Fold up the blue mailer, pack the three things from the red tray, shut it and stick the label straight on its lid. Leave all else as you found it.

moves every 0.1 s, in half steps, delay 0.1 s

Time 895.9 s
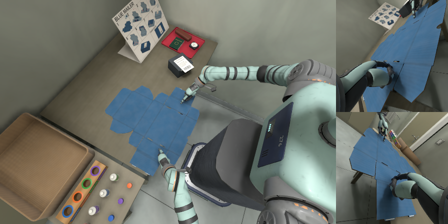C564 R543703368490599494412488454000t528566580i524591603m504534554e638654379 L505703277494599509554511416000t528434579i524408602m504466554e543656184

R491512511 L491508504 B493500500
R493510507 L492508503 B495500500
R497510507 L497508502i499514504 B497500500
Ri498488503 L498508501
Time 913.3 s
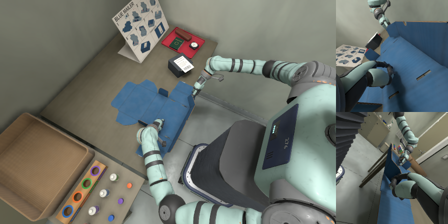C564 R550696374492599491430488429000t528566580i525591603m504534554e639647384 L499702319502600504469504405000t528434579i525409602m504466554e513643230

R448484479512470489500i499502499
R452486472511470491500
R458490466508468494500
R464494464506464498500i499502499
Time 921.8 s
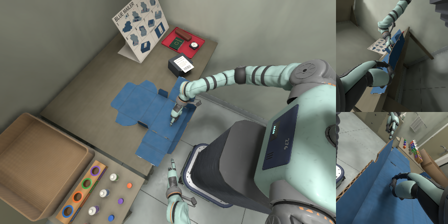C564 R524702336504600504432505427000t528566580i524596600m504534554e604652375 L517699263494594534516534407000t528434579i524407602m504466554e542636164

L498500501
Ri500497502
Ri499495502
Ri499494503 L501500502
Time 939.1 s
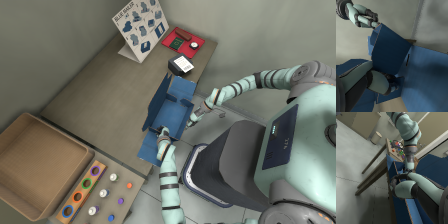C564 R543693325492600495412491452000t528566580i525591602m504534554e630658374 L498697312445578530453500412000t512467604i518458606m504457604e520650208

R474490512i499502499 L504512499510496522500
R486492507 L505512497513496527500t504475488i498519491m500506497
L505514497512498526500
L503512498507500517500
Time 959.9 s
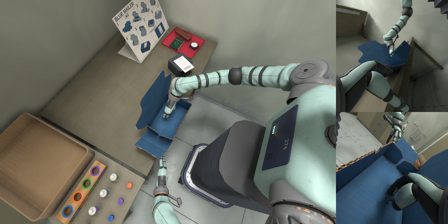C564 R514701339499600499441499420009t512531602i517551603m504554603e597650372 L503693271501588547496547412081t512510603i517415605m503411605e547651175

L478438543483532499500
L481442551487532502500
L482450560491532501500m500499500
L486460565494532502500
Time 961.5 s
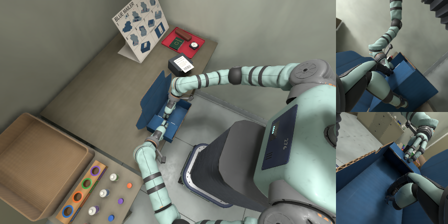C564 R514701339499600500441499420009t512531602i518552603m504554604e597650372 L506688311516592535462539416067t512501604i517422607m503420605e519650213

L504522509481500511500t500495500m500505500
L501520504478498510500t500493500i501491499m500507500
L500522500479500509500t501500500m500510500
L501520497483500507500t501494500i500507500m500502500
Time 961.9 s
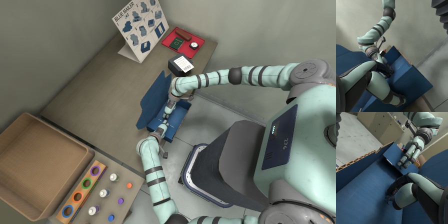C564 R514701339499600500441499420009t512531602i518552603m504554604e597650372 L506693312509597521460523411062t513496604i518417606m503426605e516647216

L501512497491500504500m500499500
hold
Lt500495500i500505499m500502500
Lt500495500i500505500m500504500
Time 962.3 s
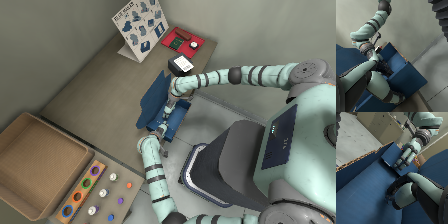C564 R514701339499600499441499420009t512531602i518552603m504554604e597650372 L506695311508598517460518410054t513492604i518427606m503425605e515647217

L498498501498500501500t500495500i500506500m500505500
L495502503489504509500t500494500
L491508504481508518500t500494500
L487510506478510522500t499494500i499505500m500504500
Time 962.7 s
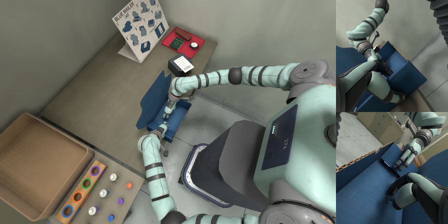C564 R514701339499600500441499420009t512531602i518552603m504554604e597650372 L505696311501600509456509411047t514489605i518431606m503429605e513644220

L488510503479510523500t499494500i499505500
L492508498491506526500t499494499i499506499
L497504495504502528500t500495499i500506499m500503499
L500502493512502528500t500495499i500506499m500504499
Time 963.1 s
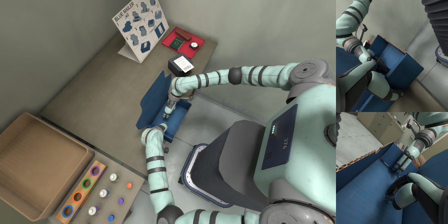C564 R514701339499600499441499420009t512532602i518552603m504555604e597650372 L503698311482598502452493413037t513483604i518434605m503433605e512643221

L502502492514502529500i500506500
L502502492518502527500t500497500i500506500m500503500
L502502492519502526500t500497500i500506500
L502500492518502524500t500497500i500506499m500502500
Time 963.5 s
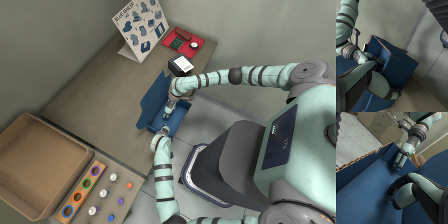C564 R514701339499600499441499420009t512531602i518552603m504555604e597650372 L502698310462591515452495413030t513480604i518437605m503437605e517647213

L500500493516502521500t500496499i500506499m500503500
L497500492511500512500t500495499i499508499m500503500
L496500493506500501500t500495499i499509499m500503500
L497500495503500498500t500495499i499510498m500503499
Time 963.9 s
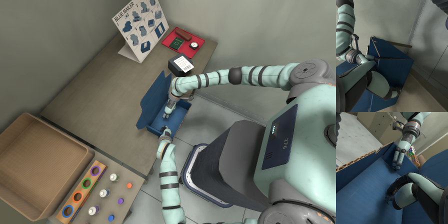C564 R514701339499600499441499420009t512532602i518552603m504555604e597650372 L502698309454586524451498413025t513475603i518437606m503439605e520650208

L497500495503500498500t500495499i500511498m500504499
L498498497t501494499i500512498
Li500513497m500505499
Lt501493498i499514497
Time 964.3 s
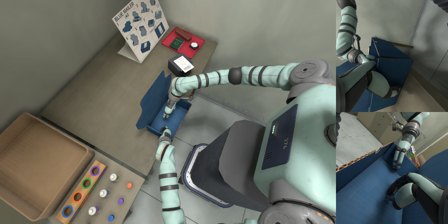C564 R514701339499600499441499420009t512532602i518552603m504555604e597650372 L502698309455586525451500413023t513474603i518438606m503440605e520650207

L498498497t501492498
Lt501491497i499515497m500505499
L498500497t501490497
L498504497t501489496i499516496m500506498
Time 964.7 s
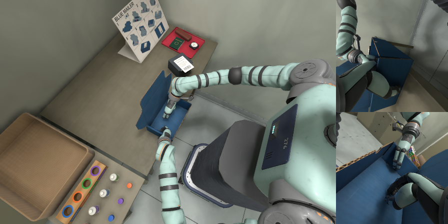C564 R514701339499600499441499420009t512532602i518552603m504555604e597650372 L502698309455586525451500413022t513473603i518438606m503440605e520650207

L498510497t501488496i499517496
L498514497i499517495
L498516497t502486495i500518495m501506498
L496520498t503485495
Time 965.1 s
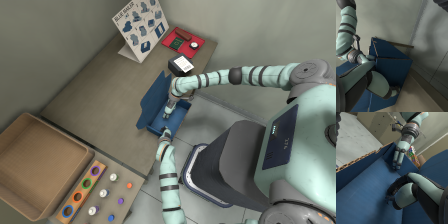C564 R514701339499600499441499420009t512532602i517552604m504555604e597650372 L502699309455585526451501413021t512474603i517439605m503441604e521650208

L495522496t503484494i500518495
L497526495t503482494i500518495m501507499
L495528496
Lt504481492i500520494
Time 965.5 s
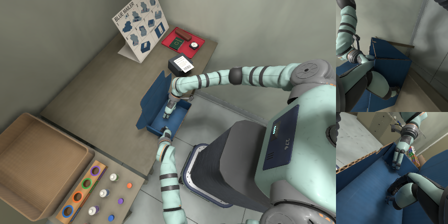C564 R514701339499600499441499420010t511531602i518553604m504555604e596650372 L503699309455585527451502413021t511474603i517439605m503441604e521650208

Lt504479492m500508498
hold
Lt505478491i501521494
L492522496t505477490i501522493m501509497
L492508496
L493496497t505479492i501520494m501508498
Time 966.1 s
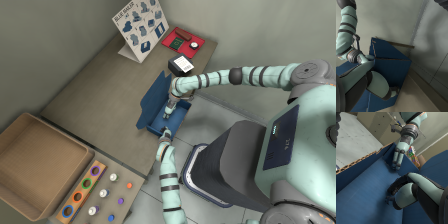C564 R514701339499600499441499420010t511531602i518553604m504555604e597650372 L502699309455585526451501413019t511473602i516440605m503442604e520650207

L496494498t504481493i501519495
Lt502485495i500514496m500503499
Lt501488496i500512497m500504500
Lt501486495
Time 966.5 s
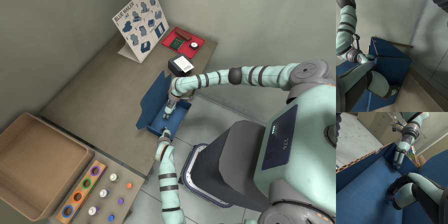C564 R514701339499600499441499419010t512531602i518553604m504555604e597650372 L502699308455586525452500412013t513471602i517445604m504445604e520650207

L500496500t503476489i499519493m500508498
L500494500t503474487i499520492m500508497
Lt503472486i499522491m500510496
Lt503473486i500518493
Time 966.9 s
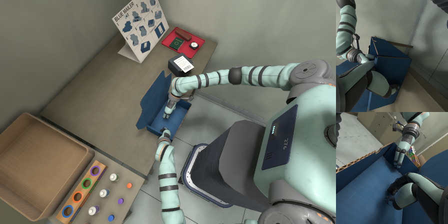C564 R514701339499600499441499419010t512531602i518553604m504555604e597650373 L501699308455586524452499412004t513468602i516452603m504451603e520650207

Lt503472485m500506498
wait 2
Lt503474486i503514494
L501500504t502476488i503513495m501504499
L502506503t501478489i502512496
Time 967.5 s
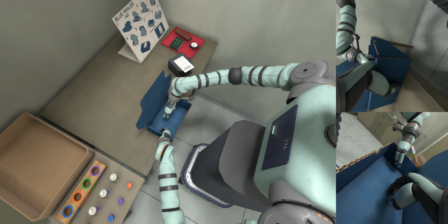C564 R514701339499600500441499419010t512531602i518553604m504555604e597650372 L502699308455586524452499412004t512468603i516452604m503451603e520650208

L502512503t501479490i501510496m500503499
L502516503t500481492i500509497
L501518502t500483492i500507497m500502499
L501522502t503484493i500509496
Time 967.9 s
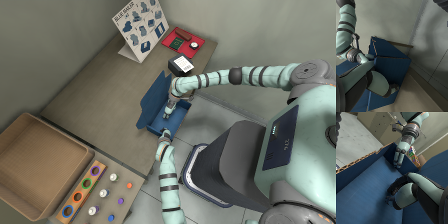C564 R514701339499600500441499419010t511531602i518553604m504555604e596650372 L502699308455586525452500412004t511469603i517453604m503452603e520650208

L499526503t504485494
L498530501t504482493i500510496
Lt505477490i500512495m500503499
Lt505476489i500512494
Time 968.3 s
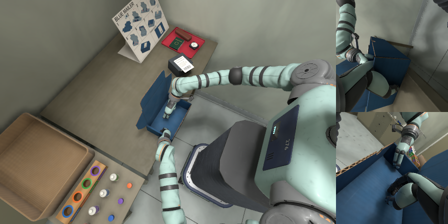C564 R514701339499600500441499420010t511531602i518553604m504555604e596650372 L502700308456586524452500412004t510470603i517454603m504452603e520650208

hold
Li498512495
R505512504 Lt505477490i498511495
R505486504 L498514501i498511495
R502456503e502488513 L498504501
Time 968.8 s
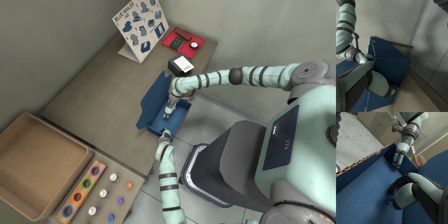C564 R515701339500600500441500419013t511529603i518554604m504556604e597650373 L502700308456586524452500412004t510470603i518454604m504453603e520650208

R498426501m500501501e496478519 L498502501
R501414502t501498500 Lt505479491
R506428501500502500500
R506464501
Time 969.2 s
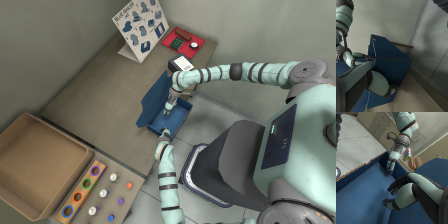C564 R514686340500600500440500420021t513523605i518556605m504557605e597644378 L502700309456586525452500412004t511469602i518453604m504451604e520650208

hold
hold
R502498499 L502498499500500500500
hold
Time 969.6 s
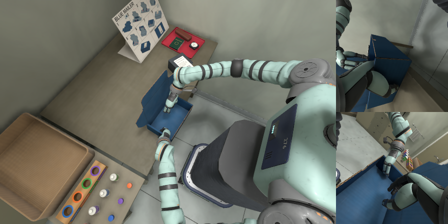C564 R515683340500600500440500420022t513522605i518556605m504557605e597644379 L502699309456586524452500412004t511468603i518452604m504451604e520650208

hold
L502498499
Lt504481491m500505497
R502496499
R504480502500502500500 L503500498
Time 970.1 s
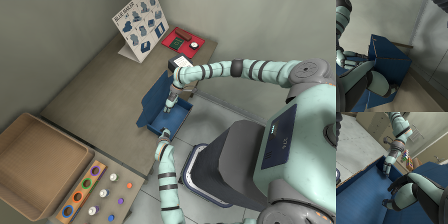C564 R515683340500600500440500420022t513522605i518556605m504557605e597644379 L501699309456586525452500412004t511468603i518452604m504451603e520650208

R509456506500504500500t500499500i500502501m500501500 L506502494501500502500
R518448517500514500500t500493500i500507501m500506500 L503502491
R531452532500526500500t500488500i500512500m500512500 L499502491501500502500
R538462542500532500500t500484500i500516500m500516500 L492502488501498502500
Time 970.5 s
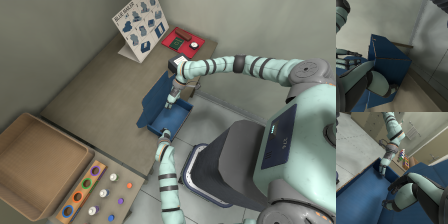C564 R519673344500600500431500428033t513517605i518562606m504563606e601639385 L502700308455586525452500412004t511468602i518452604m504451603e520650207

R538476547500534500500t500482500i500518500m500518500 L487502484
R538484547499536498500t500482500i500518500m500518500 L481502482500496500500
R537486545499536498500t500483498i500513499m500516499 L476502478500494500500
R537486545500534500500t500489498i500509498e553494515 L475502476501494502500
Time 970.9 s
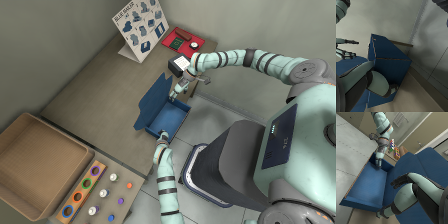C564 R527669355500600500414500449077t513495605i518585606m504584606e614637391 L498700304455586523454500411004t511468602i518452604m504451603e520648204

R540484546500534500500e554492512 L473502474501494502500
R540484546502536499500m500502500 L475502476501494502500
R537486545502536499500 L475502476499494503500t503481492m500505498
R537486545500534500500 L476502478499494503500
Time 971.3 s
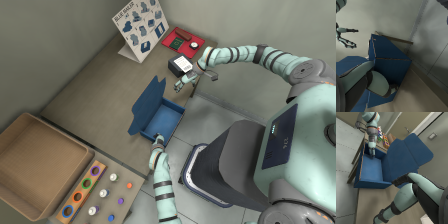C564 R535666366500600500403500474080t513489603i518586605m504590605e626634394 L492700299453586521459500409004t511468602i518452604m504451603e519646201

R536486543500534500500 L479502480501496502500
R532488537502528499500 L484502484501496502500
R523490528502522499500 L489502488
R513492516500514500500 L493502493
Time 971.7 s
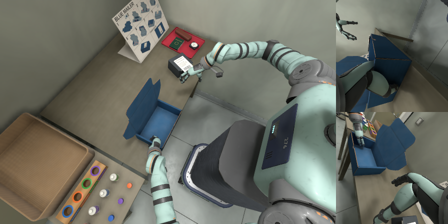C564 R543663375500600500400500497080t513489603i518587605m504590605e635629396 L489700296452586520461500408004t510468603i518452604m504451603e519645199

R505496504
R502498499
hold
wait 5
B502498500
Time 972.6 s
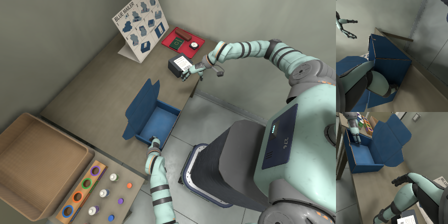C564 R543663375500600500400500498080t513489603i518587605m504590605e636629396 L488700296452586520461500408004t510468603i518452604m504451603e519645199

B510492500
L500502500500500500500 B520484499
Lt503479491i499515493m500508497 B529476499
B537470499
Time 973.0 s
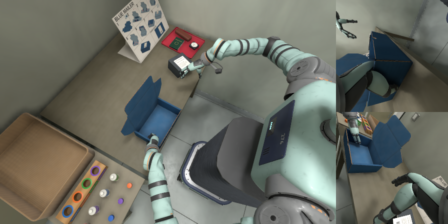C564 R539663383499600501400499498080t513489603i518588605m504590605e632629406 L485700305453586520461501408004t509468603i519453604m503451604e515645209

B543465499
Li496512495 B546462499
B546462499
B544464498
